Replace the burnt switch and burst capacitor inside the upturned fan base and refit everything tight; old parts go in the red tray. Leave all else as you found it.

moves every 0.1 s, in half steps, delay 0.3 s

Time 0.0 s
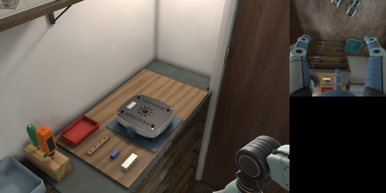C538 R562677343500600499412500453142t500418647i571541647m429541647e609585278

hold
R500496500
R500486500e501486498
R500472500e500472500
R500460500e501462498
R500452500e501460496
R499448502e501460496
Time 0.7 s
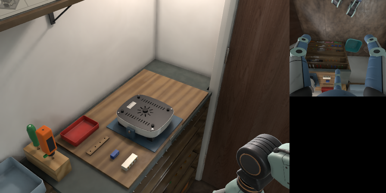C538 R562674343500600499412500453142t500418647i571541647m429541647e610584278

R499454502e501460498
R500460500e500460500
R500460500500500500500e500460500
R499460502e500460500
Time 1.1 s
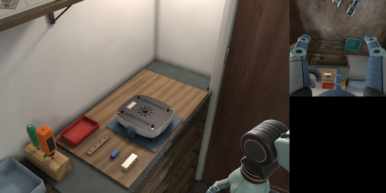C538 R562663343500600499412500453142t500418647i571541647m429541647e610574277

R499460502e500458500
R500460500e500456500
R500458500e500454500
R499458502e500454500
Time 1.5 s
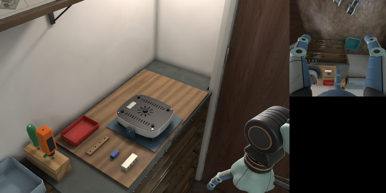C538 R561654344500600500412500453142t500418647i571541647m429541647e610565277

R499460502e499454502
R500464500e497454501
R501474498e496454505
Re496470505
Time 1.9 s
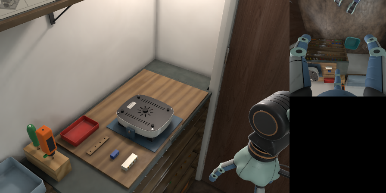C538 R561644344500600500412500453142t500418647i571541647m429541647e609555277

R501502498
hold
hold
hold
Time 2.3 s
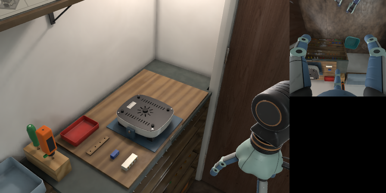C538 R561642344501600499412500453142t500418647i571541647m429541647e609548278

hold
B502499501
R500498500 B508497504
B516494509
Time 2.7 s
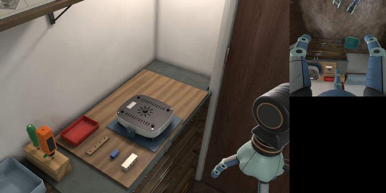C538 R562642343500600499412500453142t500418647i571541647m429541647e609549278

B524491514
B532488518
B539485522
B544483525
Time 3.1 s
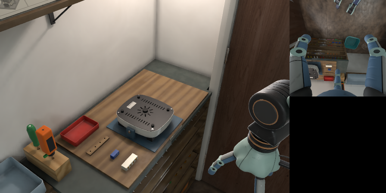C538 R559641348500600500413500451142t500418647i571541647m429541647e608549284

B550481528
B556479532
B560478534
B562478535
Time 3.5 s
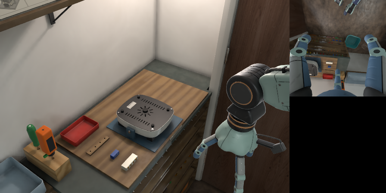C538 R551641364500600500417500445142t500418647i571541647m429541647e605549304

B565477536
B566476538
B566476538
B566476538
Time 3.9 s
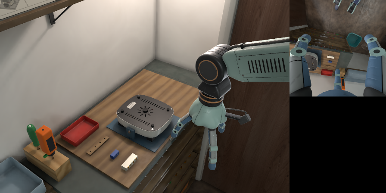C538 R537641386500600500423500436142t500418647i571541647m429541647e597549331

B565477536
B563477535
B559478533
B554480531
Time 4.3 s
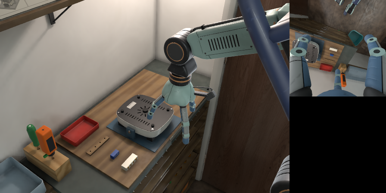C538 R522641404500600500430500429142t500418647i571541647m429541647e589549352

B548482528
B542484524
B536487521
B530489517
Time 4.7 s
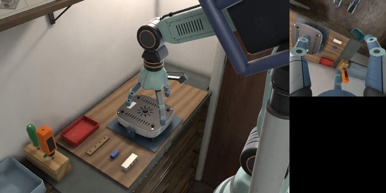C538 R504642423501600500438500422142t500418647i571541647m429541647e574549382

B523491513
B514494508
B506497504
hold
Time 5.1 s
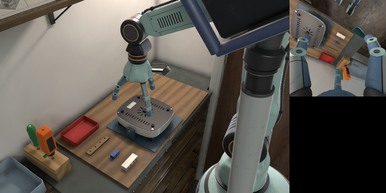C538 R494642432501600500442500418142t500418647i571541647m429541647e566549394

hold
hold
hold
R477512498500512500500t500503500i497498500m503498500
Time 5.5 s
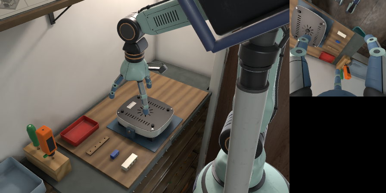C538 R493641432500600500443500418142t500418647i571541647m429541647e565549395

R452524490500524500500t500512500i490494500m510494500
R422536485500538500500i490494500m510494500
R404544482500548500500t500510499i491495499m509495499
R393548482499552502500t500506500i491495500m509495500
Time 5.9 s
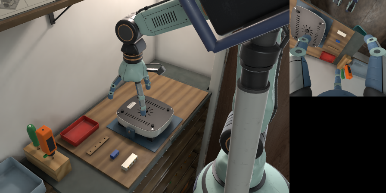C538 R488644431501600500436500423137t500423647i566538647m434538647e561549397

R391544483499554502500t500505500i490495500m510495500
R386534484499554502500t500505500i490494500m510494500
R383524487499552502500t500507500i491495500m509495500
R381516492501552503500t500508500i496498500m504498500
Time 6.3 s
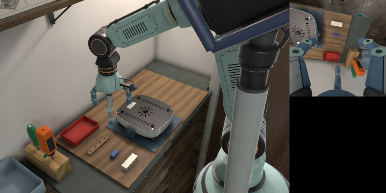C538 R467653428501600500412501452110t500434647i554531647m446531647e541555404

R382510495501550503500t500508500i497498500m503498500
R386508490499542504500t500501500i494496499m506497499
R392508484499532504500t500515499i475485495m525485495
R401508474501522503500t500503500i501500500m499500500
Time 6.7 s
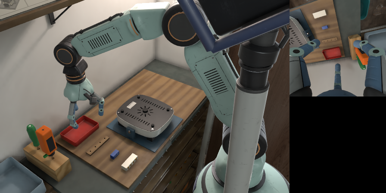C538 R441657426501600500401501489093t500444647i546527647m454527647e520566407

R411508470501514503500t500501500
R429508473
R452506481499502502500
R475502488
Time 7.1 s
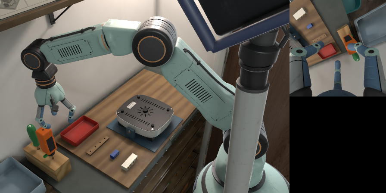C538 R419659421501600500400501507079t500450647i540523646m460523646e503581406

R490500494
R496500499
hold
hold
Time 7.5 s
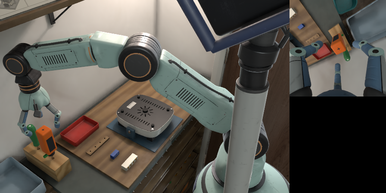C538 R412660418500600500400500508087t500449647i545525647m455526647e497587405

R500500500
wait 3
R499522502t500505500i495498500m505498500
R499546504
R499564504t500505500m504498500
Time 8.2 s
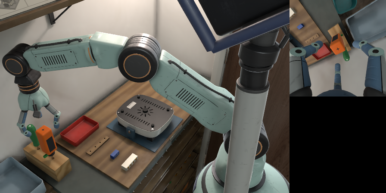C538 R412660418500600500400500508087t500449647i545525647m455526647e497588405

R499566504t500505500i496497500m504497500
R501566503t500505500i496497500m504497500
R500562500t500505500i496497500m504497500
R501556498t500505500i496498500m504498500
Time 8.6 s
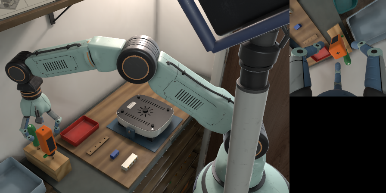C538 R412668419500600500400500508078t500453647i541524647m459524647e496589405

R500552500t500505500i496498500m504498500
R500546500t500505500i496498500m504498500
R500540500t500505500i496498500m504498500
R500524500t500506500i496498500m504498500
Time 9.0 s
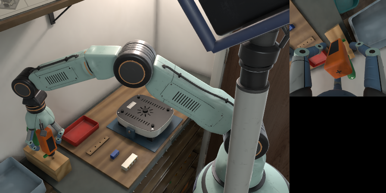C538 R412683419500600500400500508065t500460647i536520647m464521647e493594406

Rt500506500i495497500m504497500
Rt500506500i496497500m504497500
Rt500501500i496497500m504497500
Ri496498500m502499500
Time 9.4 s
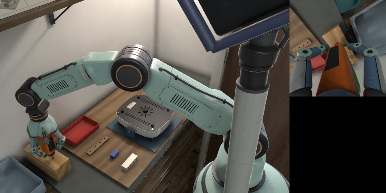C538 R412690419500600500400500508054t500467647i531518647m469518647e492596406

Ri495498500m500500499
Ri495498500
Ri496497500
Rt500505498i496498498m505497499
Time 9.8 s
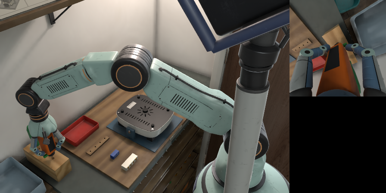C538 R412690419500600500400500508047t500468647i526515647m471516647e492596406

Rt500510497i490494496m512494497
Rt500515495i485491493m517490494
Ri485491493m516490494
R500496500
R502480501
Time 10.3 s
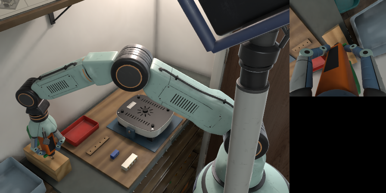C538 R412690419500600500400500508043t500470646i523513646m473516646e492596406

R502462501
R502450501
R502446501499500502500
R502446501
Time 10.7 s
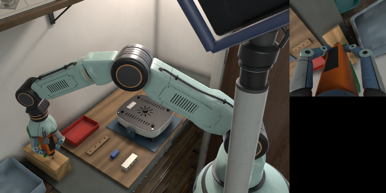C538 R412687419500600500400500508042t500471646i523513646m473516646e493594406

R502448501
R500456500
R498462499
R500476500m515489494
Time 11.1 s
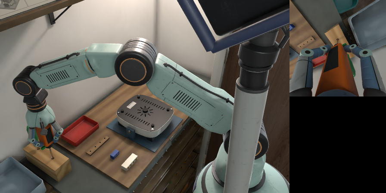C538 R412677419499600500400499508042t500471646i523513646m473516646e495591406

R502488501
R500494500
hold
hold
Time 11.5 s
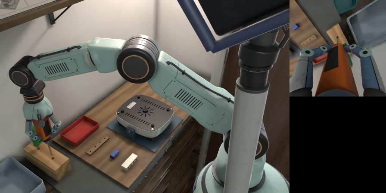C538 R412670419499600500400499508042t500471646i522513646m473516646e497589406

hold
hold
Rm514488494
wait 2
R518490515t500523490i474484484m527482485
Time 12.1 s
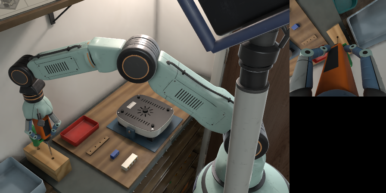C538 R412669419499600500400499508042t500471646i522513646m473516646e497589406

R537480532t500536479i461477468m541474469
R555470547t500540475i458475461m545472462
R564468555
R568472563
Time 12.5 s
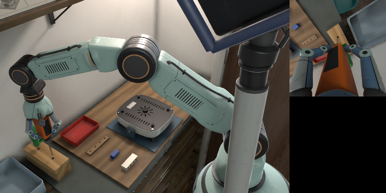C538 R415669421499600500400499508040t500471646i521512646m473515646e500585407

R569480565
R571488571503500499500m544471462
R572494573
R572496575
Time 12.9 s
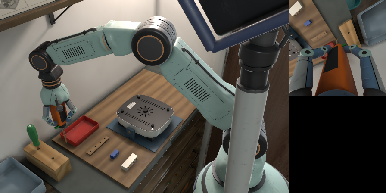C538 R428663434499600499400499508039t500472646i520512645m474516645e511575412

R571498577
R571498577
R572498575
R574498576
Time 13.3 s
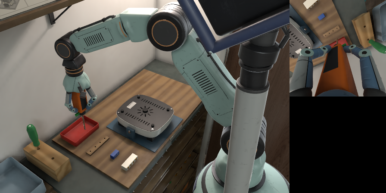C538 R444662449499600500400499508039t500472646i520512645m474516645e520569417

R572498575
R568498574
R559498564
R543500544
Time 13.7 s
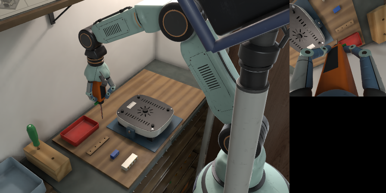C538 R460662466499600500400499508039t500472646i520512645m474516645e528566422

R525502525
R511502511
R505500504503500499500
hold
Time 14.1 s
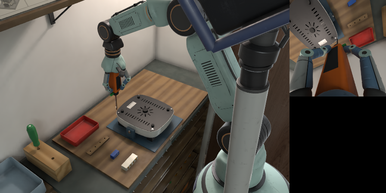C538 R471662477499600500400499508039t500472646i520512645m474516645e531565425

R500498500
Ri459475462m543470461
hold
hold
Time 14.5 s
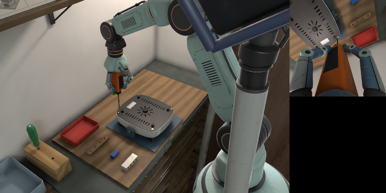C538 R472663478499600501400499508039t500472646i520512645m474516645e532565425

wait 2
R497510497
R493520495
R495524496
R497522497
R499522497
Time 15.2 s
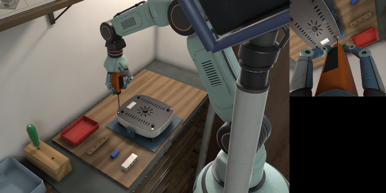C538 R472665478499600501400499508039t500472646i520512645m473515645e531566425

R500518500
R500514500
Ri460475464
hold
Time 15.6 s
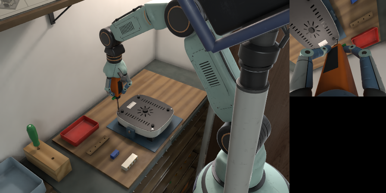C538 R471669478499600501400499508039t500472646i520512645m473515645e529567426

hold
hold
R500516500
hold
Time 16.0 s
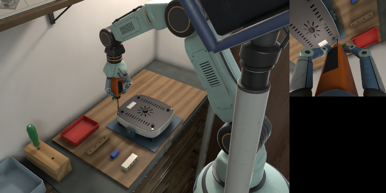C538 R471669478499600501400499508039t500472646i520512645m473515645e529567426

Ri458476461m545474463
R500516500
hold
hold
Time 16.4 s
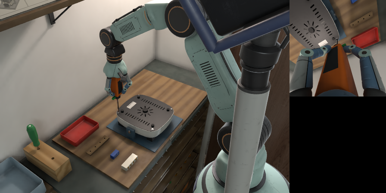C538 R471669478499600501400499508038t500472646i520512645m474515645e529567426

hold
hold
R498516499
hold
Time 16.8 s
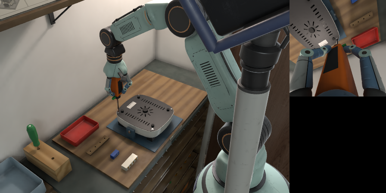C538 R471668477499600502400499508038t500472645i520512645m474516645e530567426

hold
hold
hold
hold
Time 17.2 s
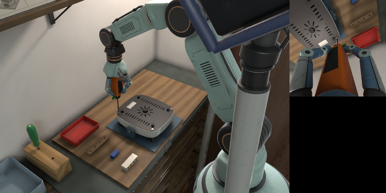C538 R471668477499600502400499508038t500472645i520512645m474516645e530567426

hold
R499518502
hold
hold
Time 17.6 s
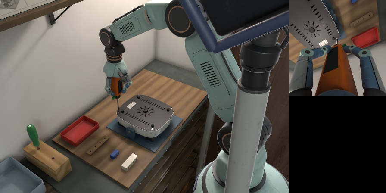C538 R471668477499600502400499508038t500472645i520512645m474516645e530567426

R500518500
hold
hold
hold
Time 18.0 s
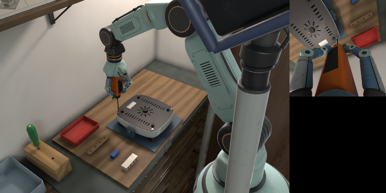C538 R471668478499600501400499508038t500473645i520512645m474516645e530567426

hold
hold
hold
hold
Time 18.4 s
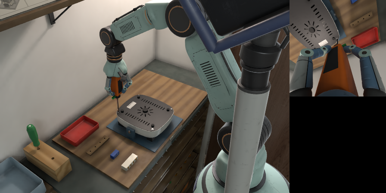C538 R471668478499600502400499508038t500473645i520512645m474516645e530567426

hold
R498512499
R498508499
R500504500
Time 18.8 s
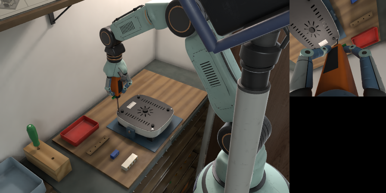C538 R471668478499600502400499508038t500473645i520512645m474516645e530567426

R500500500
R500492500
R502484501
R505474508
